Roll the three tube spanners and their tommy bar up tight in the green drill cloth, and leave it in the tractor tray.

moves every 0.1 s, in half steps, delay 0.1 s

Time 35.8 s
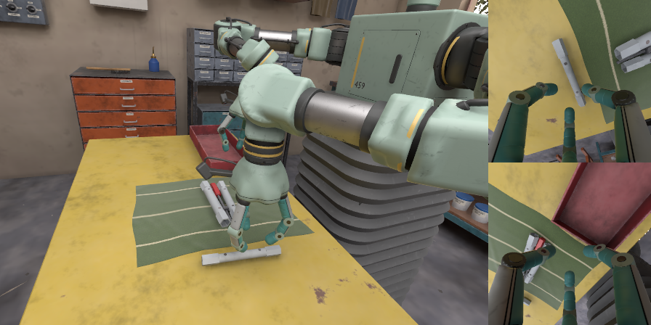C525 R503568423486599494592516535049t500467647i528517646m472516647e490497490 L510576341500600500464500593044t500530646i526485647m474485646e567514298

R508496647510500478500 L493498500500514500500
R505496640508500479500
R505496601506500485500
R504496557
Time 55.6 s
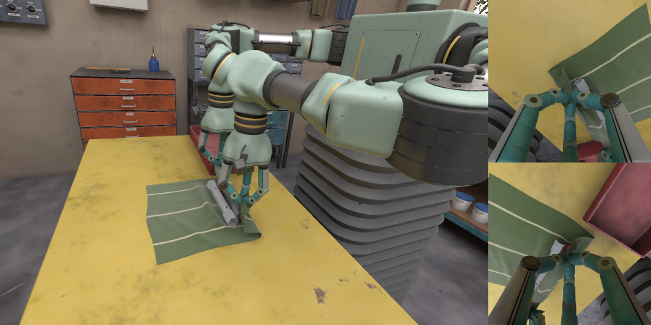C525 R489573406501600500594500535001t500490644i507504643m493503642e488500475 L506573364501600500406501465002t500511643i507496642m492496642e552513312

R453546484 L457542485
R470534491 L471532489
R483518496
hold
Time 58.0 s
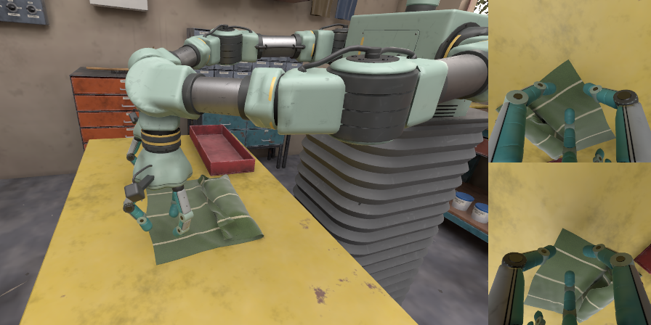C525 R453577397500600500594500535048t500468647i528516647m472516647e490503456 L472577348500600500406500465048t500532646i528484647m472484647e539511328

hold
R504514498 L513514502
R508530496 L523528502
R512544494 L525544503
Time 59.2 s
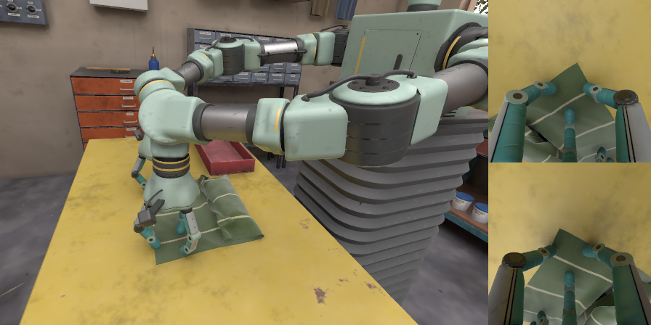C525 R455588396500600500594501535047t500468647i528515646m473515646e491511454 L475588348500600500406500465047t500532646i528485646m473485646e541518327

Lt500491498i488506497m512506496
Ri500502501 Li493504498m508504497
Ri500502501m499500501 Lt500498500i498501500m503502499
Rt500500501 Lt500506503i507496503m492496504
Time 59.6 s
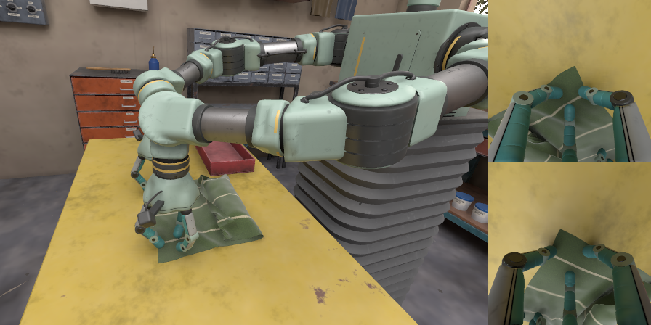C525 R455588395500600500594500535047t500468646i528516646m473516646e491511453 L474589348499600500406499465026t500524644i518490643m483490643e541518327

Rt500504501i496499501m503497501 Lt500501503i502499503m498499504
Rt500505500
Rt500506500i496498500m504497500 Lt500499502m501500502
Rt500506500i496498500m505497500 Lt500497501i498501501m502501501
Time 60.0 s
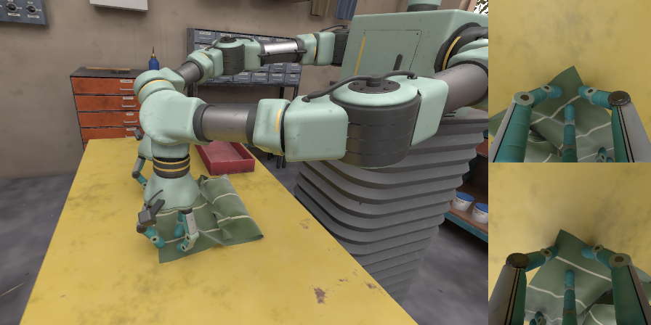C525 R455588395500600500594501535041t500472647i525515646m475514647e491511453 L475588348499600500406499465029t500524646i519489646m482490646e541518327

Rt500505500i496498500 Lt500496501m503502501
Rt500505500i496498500m504498500 Lt500496501i497502501m503502501
Rt500505500i497498500m504498500 Lt500495500i497502500m504502500
Rt500505500i497498500m504498500 Lt500495500i496502500m505502500
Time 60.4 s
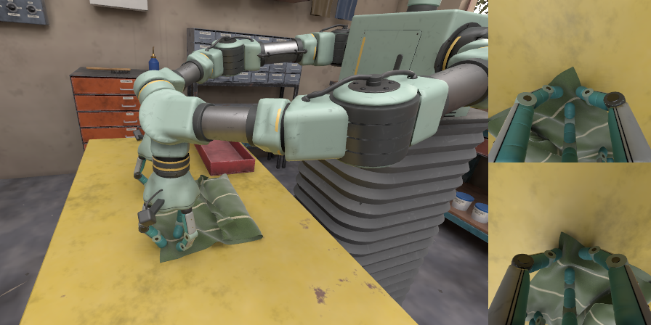C525 R455588395500600499594501535031t500479647i521512646m478513646e492511453 L474588348499600500406499465022t500520647i517490646m484491647e541518327

Rt500505500i497498500m502499500 Lt500495500i496502500m505502500
Rt500504500i497498501m499500500 Lt500496500m500499500
Rt500504500i497498501 Lt500496500i496502500m499499500
Rt500504500i497498500 Lt500496500i496502500
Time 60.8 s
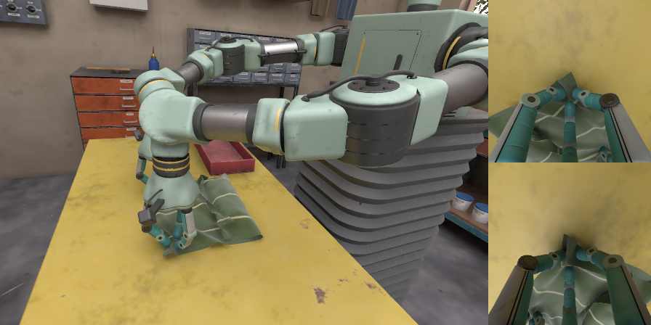C525 R456588395500600499594500535024t500485646i517510646m478512646e492511453 L475588349499600500406500465014t500513646i513492646m485492646e541518327

Rt500504500i497498500 Lt500496500
Rt500504501i497498501 Lt500496501i497502501
Rt500503501m500501501 Lt500497501i497502501
Rt500504501i497498501 Lt500496501i497502501
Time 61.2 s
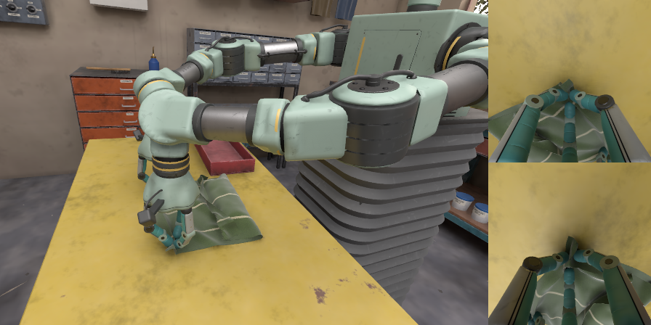C525 R455588395500600499594500535018t500490646i513508646m477512646e491511453 L474588348499600500406499465008t500508646i509494646m484492646e541518327

Rt500504500i497498500 Lt500499499i499501499m502500499
Rt500505500i496498500 Lt500492496i491506494m510506495
Rt500504500i496498500 Lt500486492i483511489m518510491
Rt500501500 Lt500483490i479513485m520511488
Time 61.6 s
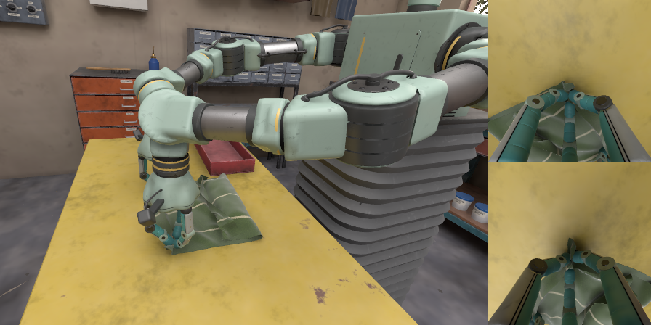C525 R455588395500600499594501535013t500495647i510507647m477513647e491511453 L474588348499600500406499465004t500506646i508494646m488494645e541518327

Rt500504498i494496497m507496498 Li480514486
Rt500511494i487491492m515491494 Li480514486
Rt500517490i480488486m522488489 Lm516508491
Ri480487486
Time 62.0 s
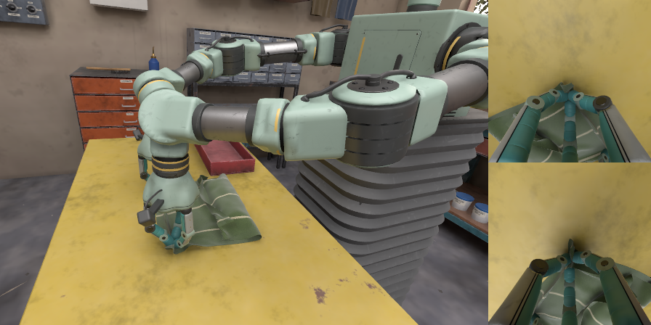C525 R455588395499600499594501535005t500496646i509507646m486508644e491511453 L474588348499600500406499465002t500506646i507493646m490495644e541518327

Rt500516490
hold
hold
Lm516508490
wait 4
R508498506 L509498501e500508503
R514478507 L513478502
R518458510 L518458505
R520438509 L520438507
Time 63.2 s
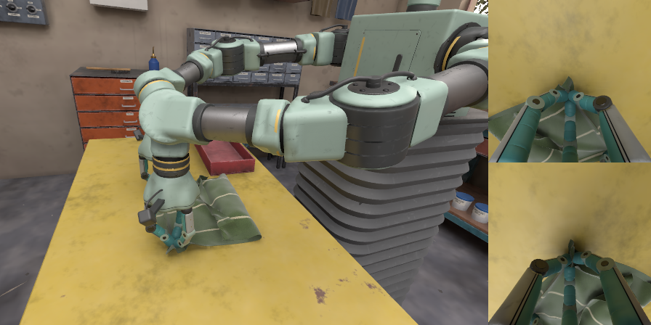C525 R456588395500600500594500535003t500497646i509507646m488507643e491510454 L475588348500600500406500465002t500506646i507493646m490496644e542518327

R518442510 L518442505
R514460507 L515462503
L509482501
hold
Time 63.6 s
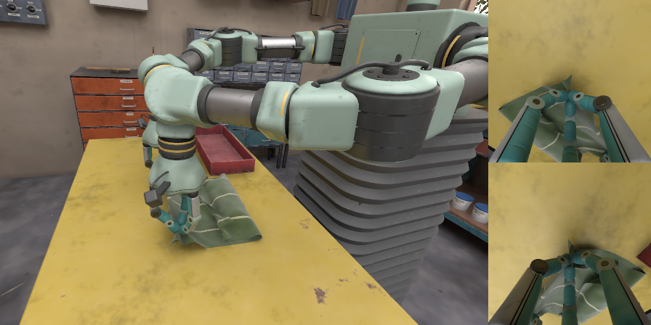C525 R458580396500600500594501535003t500497646i509507646m488507643e490504458 L477580349500600500406500465002t500506646i507494646m490496644e543514323

hold
hold
hold
hold
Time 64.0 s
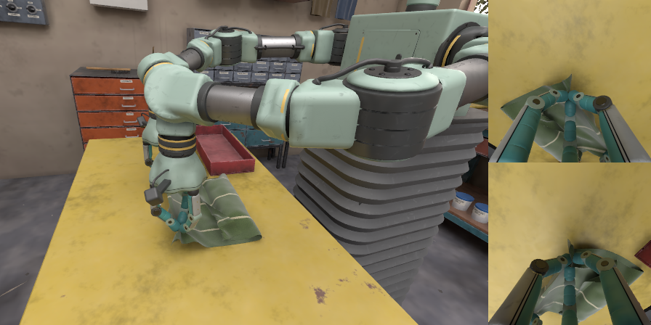C525 R458579396500600500594500535003t500497646i509507646m488507643e490504458 L477579349500600500406500465002t500506646i507494646m490496644e543513323

hold
hold
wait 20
R529472511 L528470509
R557448523 L552446519
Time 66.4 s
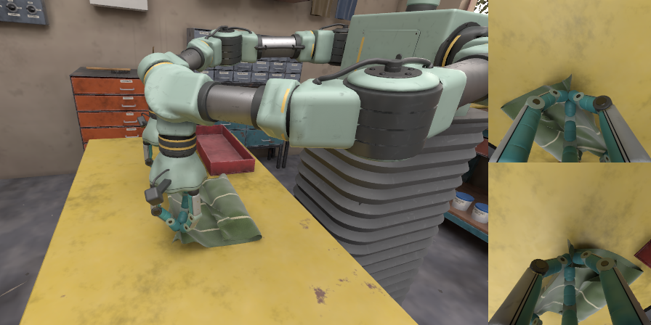C525 R458579396500600500594500535003t500497646i509507646m488507643e490504458 L477579349500600500406500465002t500506646i507494646m490496644e543513323

R586434533 L582432530
R602438539 L598438534
R611458543 L609460539
R614478543 L612480539
